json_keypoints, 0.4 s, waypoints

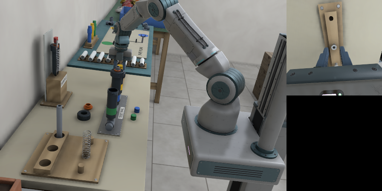R 473 -438 880, 0 1 -100, -100 3 0, 29. Camera 390 1003 1469, -3 -90 -44, -99 -2 12
{"arm": {"points": [473.4, -438.3, 1000.1, 497.8, -438.4, 880.1, 448.7, -436.7, 880.2]}}

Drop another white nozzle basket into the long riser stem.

{"arm": {"points": [473.1, -439.2, 981.8, 497.4, -439.3, 861.7, 448.3, -437.6, 861.8]}}
